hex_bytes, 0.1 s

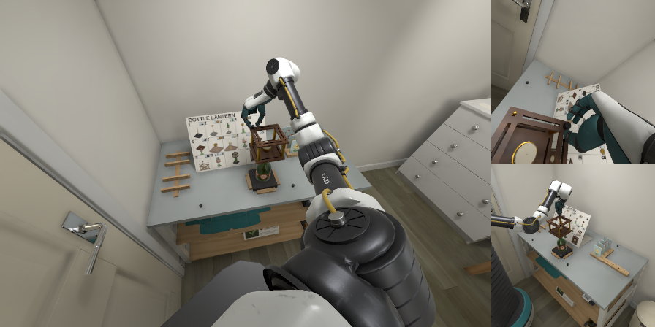R 37 418 619, 0 100 0, -100 0 7, 18, tips 15 30 124, 24 63 125, 6 63 125, -10 41 60, -22 40 54. Base. Head -41 46. Camera 1476, 1 73 68, 100 -1 0

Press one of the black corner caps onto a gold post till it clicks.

800800800800800800CEC800800800800800800800800800800800800800800800800800800800800
